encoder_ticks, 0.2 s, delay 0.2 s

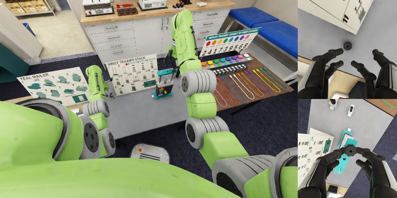R joints -16 52 47 12 120 147 -93, 645 -38 327, -3 -3 -100, -64 -77 4, 22, tips 19 -10 147, 18 27 148, -18 31 147, -18 -31 147. L joints 32 6 61 24 36 -111 54, 501 461 70, 0 0 -100, -64 -77 0, 73, tips 18 71 146, 18 -18 146, -18 -18 147, -18 18 147. Torso joints 728. Base. Camera 101 15 798, 49 10 -87, 19 -98 0
1863,2635,2578,2186,3408,3718,985,22,19,-10,147,18,27,148,-18,31,147,-18,-31,147,2413,2120,2738,2324,2457,786,2662,73,18,71,146,18,-18,146,-18,-18,147,-18,18,147,728,0,0,2048

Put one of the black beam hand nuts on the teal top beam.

1861,2638,2552,2195,3413,3705,995,7,19,5,140,18,3,140,-18,31,146,-18,-31,147,2412,2122,2735,2323,2456,787,2662,73,18,71,146,18,-18,146,-18,-18,147,-18,18,146,728,0,0,2048
